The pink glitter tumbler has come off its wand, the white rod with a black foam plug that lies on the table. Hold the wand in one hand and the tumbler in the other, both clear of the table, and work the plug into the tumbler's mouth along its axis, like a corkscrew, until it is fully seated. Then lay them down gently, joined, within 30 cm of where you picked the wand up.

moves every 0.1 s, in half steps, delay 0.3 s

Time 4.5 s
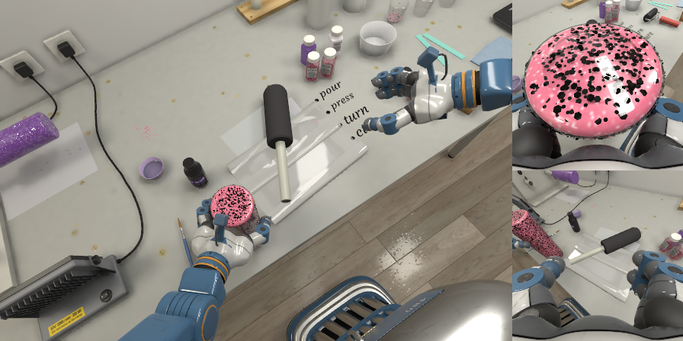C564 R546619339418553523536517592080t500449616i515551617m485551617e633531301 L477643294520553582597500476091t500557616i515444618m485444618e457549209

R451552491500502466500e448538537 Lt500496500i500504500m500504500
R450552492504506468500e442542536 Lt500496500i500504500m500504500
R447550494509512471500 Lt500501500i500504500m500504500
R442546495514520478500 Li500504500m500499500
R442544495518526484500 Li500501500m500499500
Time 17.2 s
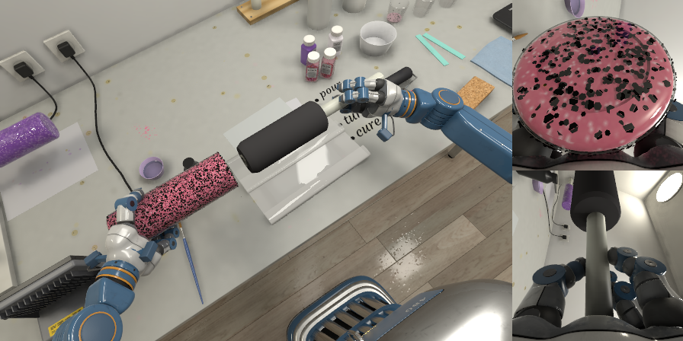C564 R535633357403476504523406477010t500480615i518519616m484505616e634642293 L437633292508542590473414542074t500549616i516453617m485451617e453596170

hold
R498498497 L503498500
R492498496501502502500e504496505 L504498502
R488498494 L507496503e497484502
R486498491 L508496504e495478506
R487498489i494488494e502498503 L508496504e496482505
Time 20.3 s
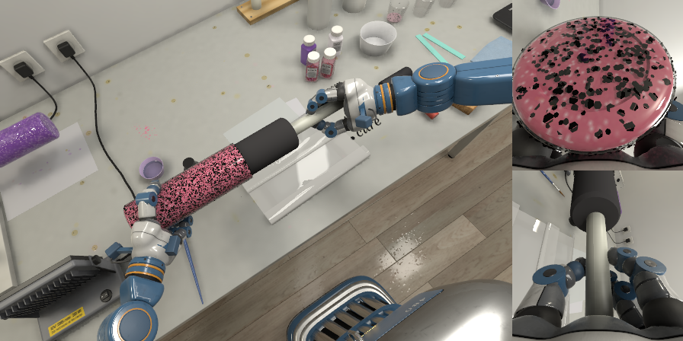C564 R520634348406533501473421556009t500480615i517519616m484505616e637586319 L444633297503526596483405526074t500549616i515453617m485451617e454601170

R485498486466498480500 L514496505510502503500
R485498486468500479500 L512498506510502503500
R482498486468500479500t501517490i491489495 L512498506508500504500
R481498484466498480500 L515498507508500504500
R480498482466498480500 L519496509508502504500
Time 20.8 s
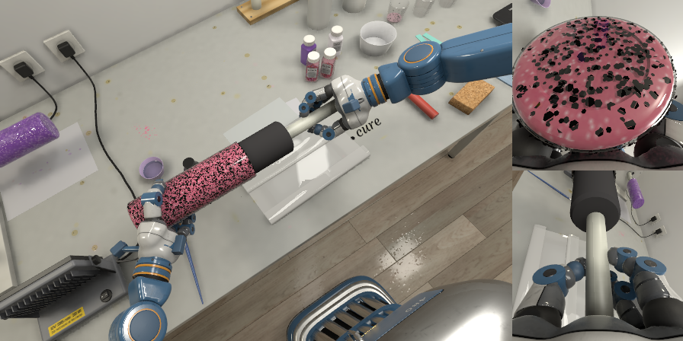C564 R517635345415551487459451577009t500480615i517519616m484505616e620565322 L446633298502519598487403520074t500549616i515453617m485451617e457609170

R479498481467498482500 L517498510508502504500
R476498480467498482500 L517498510508502504500
R476498480466498480500 L519498509508502504500
R476498478466498480500 L520496508508502504500
R476498478467498482500 L521498509511502505500
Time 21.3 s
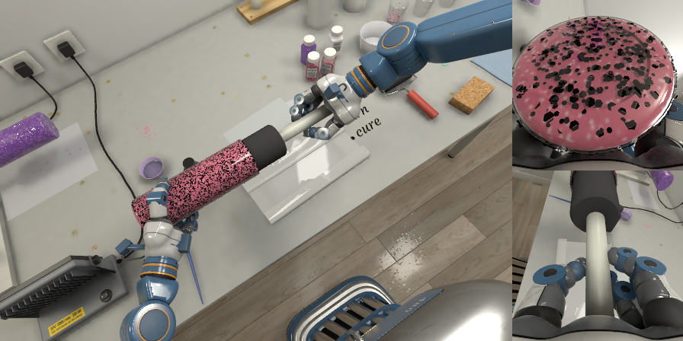C564 R514635343425559471453484587009t500480615i517519616m484505616e605559321 L448633300501514599491401514074t500549616i515453617m485451617e459614170

R476498478467498482500 L520498510511502505500
R475496476467496482500t501515490i492487493m501490493 L520498510508502504500
R472496475472496485500 L523500511506502505500
R472496475476498490500t501513491i496485492 L523500511
R474496477478498494500 L523500511505504504500
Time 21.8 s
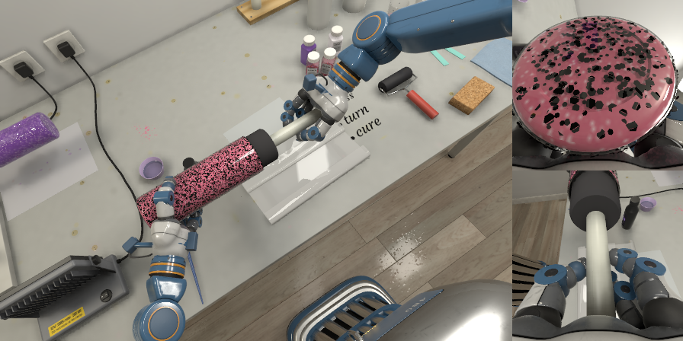C564 R510635340436562455454515587008t500482615i516521617m485504615e594560321 L450633301500508600494400508074t500549616i515453617m485451617e462622171

R472494478478498496500t501511492i500485492m501491494 L525502511505504504500
R471494477477498495500 L524502512504502502500
R471492474477498495500 L524500512504504502500
R470494472478498496500t501511492i500485492m500492494 L527502513505504504500
R471494474478496496500 L527502513505504504500i498517499m498517499
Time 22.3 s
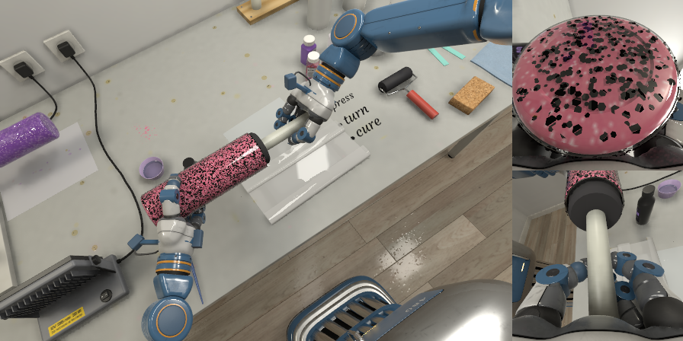C564 R505635337445561443458539582005t500485614i512521617m484503615e583566320 L452633302500504600497400504074t500549616i516453617m485452616e464625172

R472492475479496498500 L525500511505504504500
R475492476480498500500t501511493i500485492m499493495 L523500511
R478492476 L524500512
R478494479 L524502510
R480494482 L523502508
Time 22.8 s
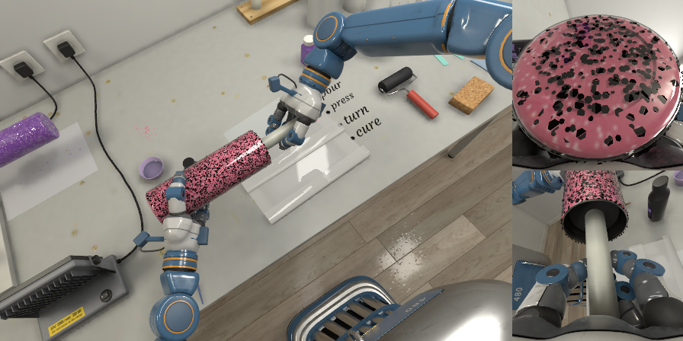C564 R500635334450558435463554576004t500485613i513520617m484502614e576572318 L454633304500501600499400501074t500549616i516454617m485452616e465628173

R483492483 L521502509
hold
Rt500511492i502486493m501494496 Li499515498m500516499
hold
hold
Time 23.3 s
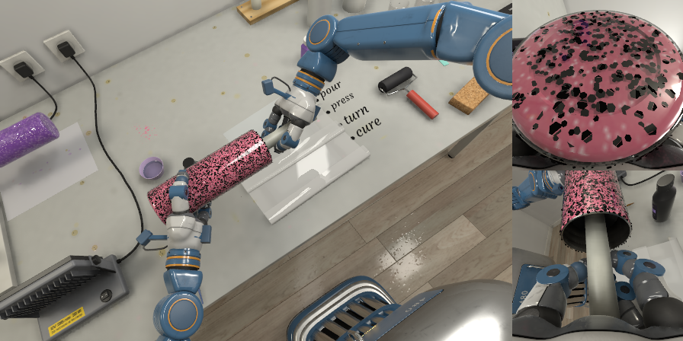C564 R499635332451557434464556575004t500485614i514520617m483502614e575572318 L455633305499501600499400501073t500549616i516455617m485452616e465628173

R493492490 L514502505
R502492496 L508502501
R507492500 L503502498e521528502
R510492503 L499502496
R510494503 L496500495
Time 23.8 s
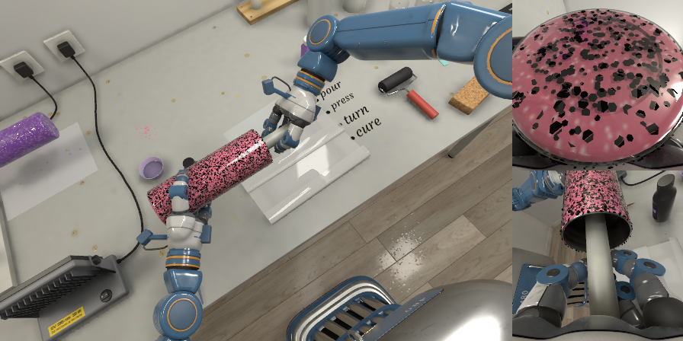C564 R499635332451557434464556575004t500485614i514521617m484503614e575572318 L455633305500501600499400501073t500549616i517455617m486452617e465629173

hold
L496500495
hold
Rt500509494i501488494m501494496 Li501516498m502516499
R504496502t500503498i500496498m500498499
R503496500t500499500i500501500m500501499 L498498497
R503496500t500499500m500502498
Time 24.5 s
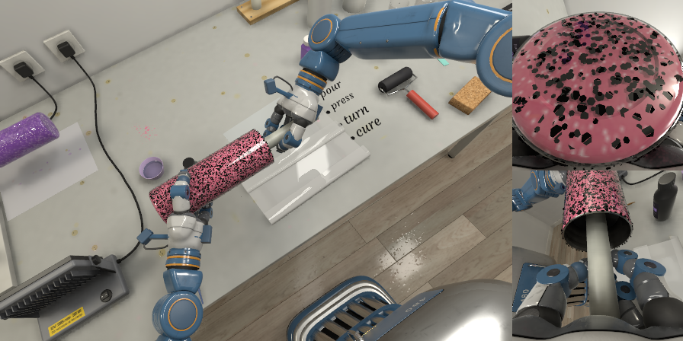C564 R500635332451557434464556574005t500485614i514521617m484503614e576572318 L456633305501501600499400501073t500549616i515454617m484453617e467630174

R504498499t500498500i500501500m500502498 L502498499
R503500498t500498499i501501499m501502498
R503498500t500494500i501504499m501509501
R508488511t500486501i502510499m502521502
R515474524t500482502i502517499m502534502 L502498499
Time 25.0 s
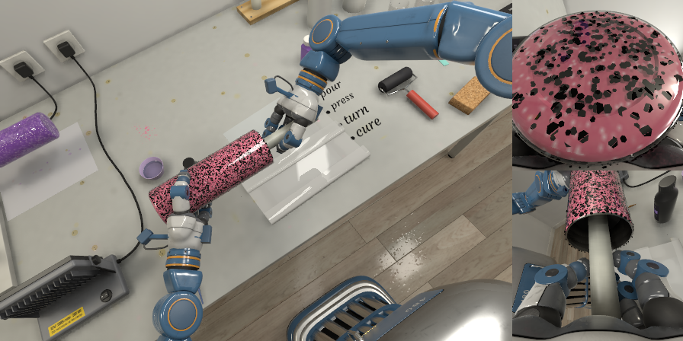C564 R500635332450554432463557573011t500483614i513525618m483507614e576573318 L456633305501500600499400500073t500549616i517454618m486452617e467631174

R527460535505500504500t500479502i501520500m502536500 L508502504495500496500
R538452536510500507500t500478501i501520500m502537496 L514510509488502494500
R549458524517500513500t500478500i500519500m501531495 L517516513482502488500
R555470508523498515500i500512500m500514500 L521522515477500485500m499518498
R556476496527500517500i500506500m500502503 L521526515471500484500
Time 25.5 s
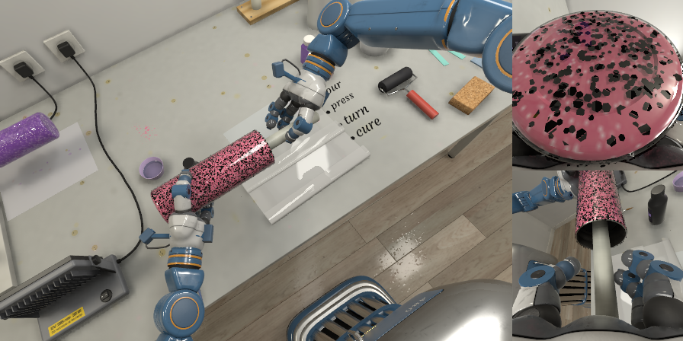C564 R505627339448555434461553575059t500461616i515544617m485542616e580570319 L457635306501504600497400504073t500548616i518454618m487451617e462624175

R553482491527500517500i500501500 L522530516470500482500
R546484492525500514500i500499500 L521528519470500482500
R538486495521500512500 L522528521469500481500
R529490496514500509500 L522530521469500481500
R519494496509498506500i500499500 L524530520470500482500
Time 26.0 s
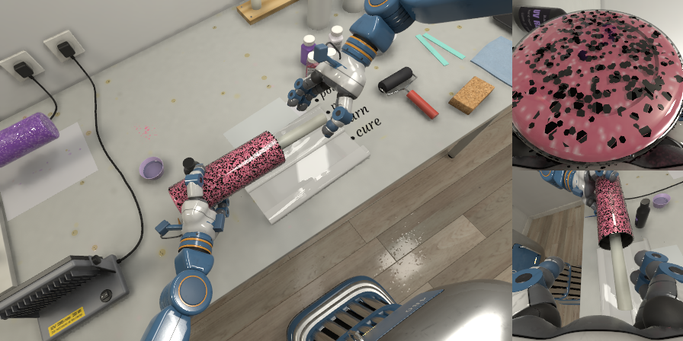C564 R518621339440560447454529584087t500446616i515555617m485555617e596554319 L462642310504527596482405527073t500548616i518454618m487451617e450597186

R510496497 L523528518470500482500
R503498498503500500500 L523528518470500479500
L522528521470500479500
L524528520470500482500
R500498500 L524528520470500482500
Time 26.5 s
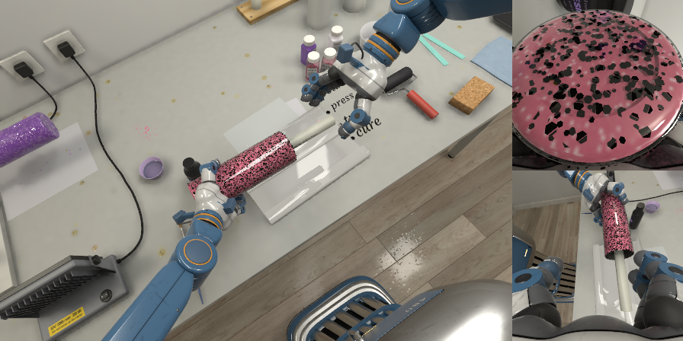C564 R524619339436561453453517587086t500445616i515554617m485554617e605546317 L469652317512555583465424555073t500548616i518454618m487451617e450576211

L523530518469500481500
L521532519469500481500
L521534519472500481500
L522534516476500483500
L518534514479500488500e534512557
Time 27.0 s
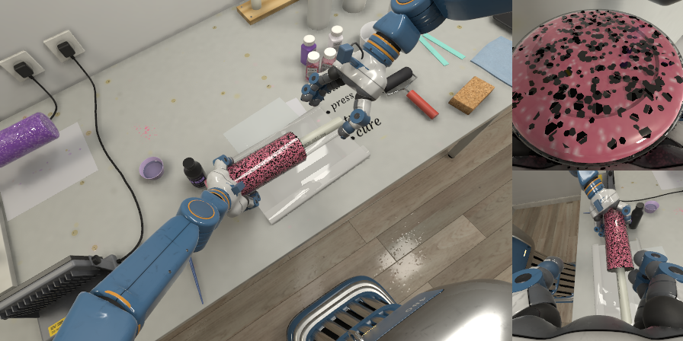C564 R524619339436562453453517587086t500445616i515553617m485554617e605546317 L474661322523572566454449573073t500548616i518454618m487451617e456570228

L513534511483500490500e531516549
L510532507489500491500e524520537
L507526503494500495500e512522521
L503518500
L500512497t500480497i496517497
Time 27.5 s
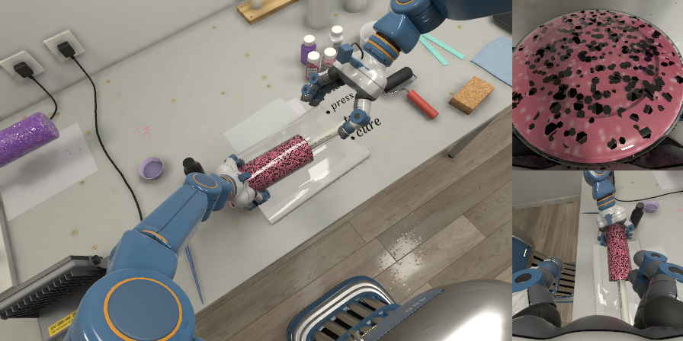C564 R524619339436561453453517587086t500445616i515553617m485554617e605546317 L479672327534581549449473581073t500548616i518454618m487451617e467573246

L500508497500500500500
L500506500
L500502500m502518498
hold
hold
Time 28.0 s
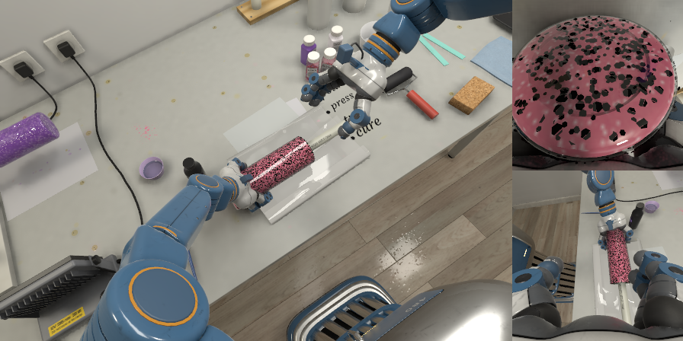C564 R524619339436561453453517587086t500445616i515553617m485554617e605546317 L480676327535581548448474582073t500548616i517454618m485451617e467577247

hold
hold
hold
hold
hold
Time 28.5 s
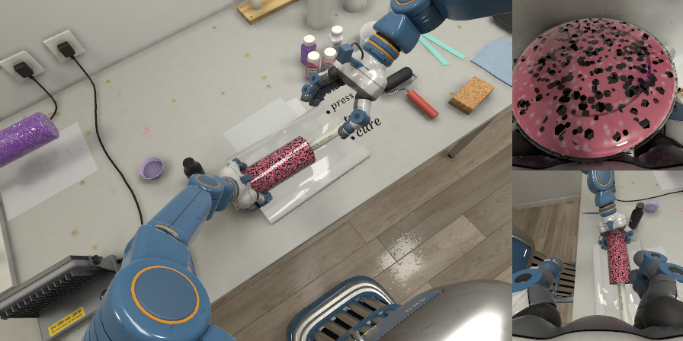C564 R524619339436561453453517587086t500445616i515553617m485554617e605546317 L480677327534581548449474582073t500548616i517454618m487451617e467577247

L502500499t500488499i499510499m500511499
L502498499t500498500i500502500m500502500
Lt500501500i500499500m500499500
L500496500t500501500i500499500m500499500
Lt500502500i500498500m500498500
L499494498t500502500i500498500m500498500
L495480494t500508500i499492500m499493500
L492464486t500514500i498486499m499488500
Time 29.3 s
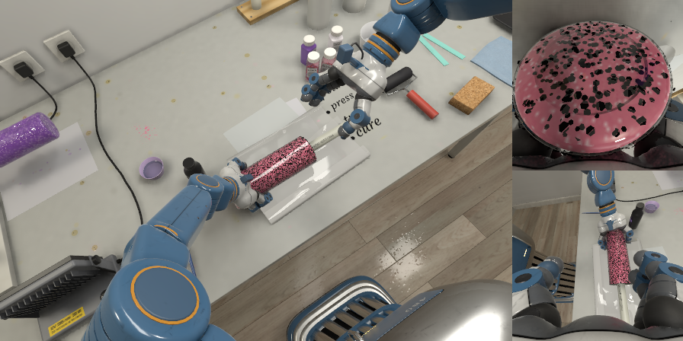C564 R524619339436561453453517587086t500445616i515553617m485554617e605546317 L480676327534581548449474582078t500550616i517451618m487449617e468577247

L488444479t500517500i498480499m498487501
L484430474t500511500i499487499m499491500
L479422471t500506500m499494500
L479418471t500502500i500499500
L481424474499500498500
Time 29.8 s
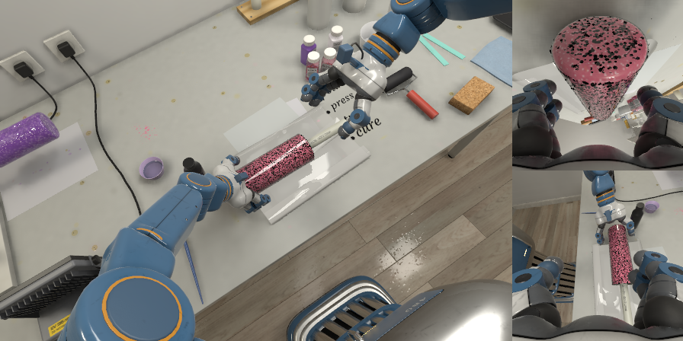C564 R524619339436561453453517586086t500445616i515553617m485554617e605546317 L477666324534581548448474581105t500564616i516436618m486437618e466570244

L484436477i500501500
L490454483
L493470490
L496484495e497492490
Le495500494
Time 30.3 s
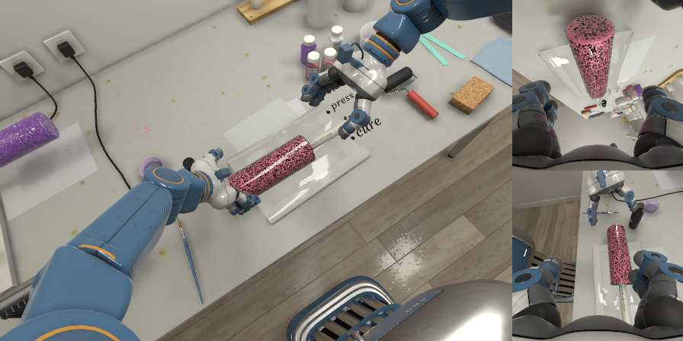C564 R524619339436561453453517586086t500445616i515553617m485554617e605546317 L472646317534581548448474581112t500568616i516434617m485433618e466550234

hold
hold
hold
hold
hold
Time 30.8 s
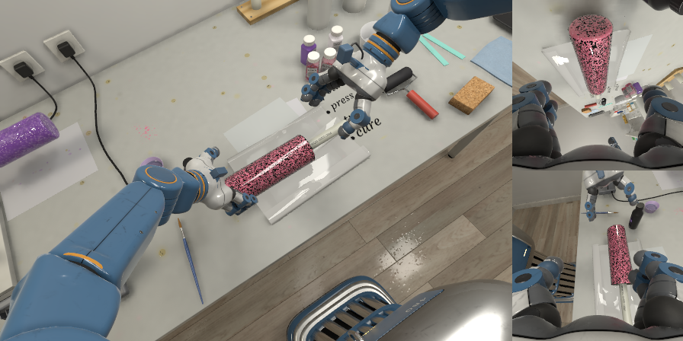C564 R524619339436561453453517587086t500445616i515553617m485554617e605546317 L472644316535581547448474582112t500568616i516434617m485433618e466549233

hold
hold
hold
hold
hold
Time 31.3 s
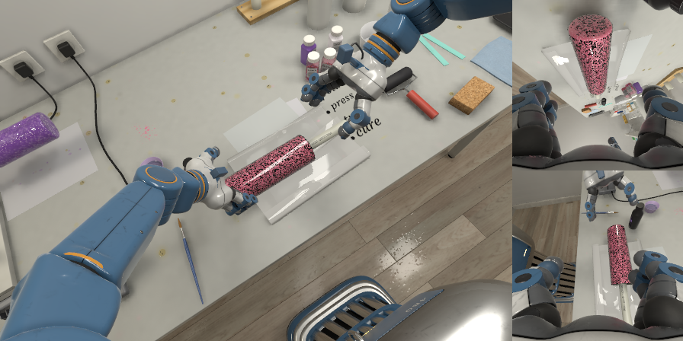C564 R524619339436561453453517587086t500445616i515553617m485554617e605546317 L472644316535581547448474582112t500568616i516434617m485433618e466549233

hold
hold
hold
hold
hold
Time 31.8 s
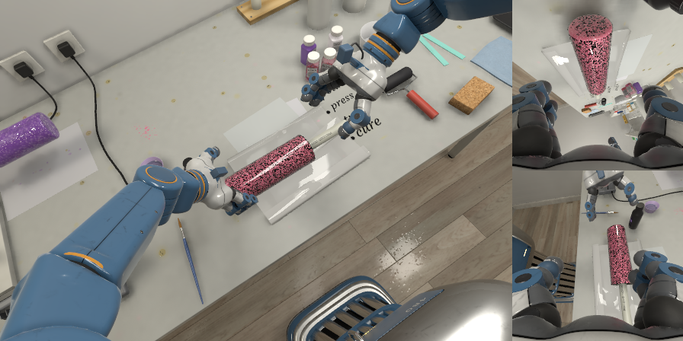C564 R524619339436561453453517587086t500445616i515553617m485554617e605546317 L472644316535581547448474582112t500568616i516434617m485433618e466549233

done
